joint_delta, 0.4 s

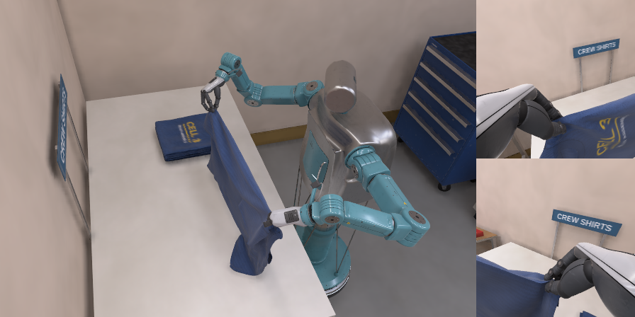R joints 66 37 -10 103 67 -97 39, 538 -232 1225, 6 54 -84, 99 9 13, 0, tips 14 35 125, 25 45 124, 4 50 125. L joints -3 96 31 104 110 -57 31, 480 381 1230, 15 -52 -84, -99 -9 -13, 0, tips 14 -35 125, 20 -49 125, 4 -49 125. Torso joints 331. Base. Camera 825 1092 2258, -21 -68 -70, -96 26 4

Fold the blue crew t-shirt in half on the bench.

R405532542597524496536500t504523491i495491496m501494497 L544363525585395388548500t504476492i500514494m501507496
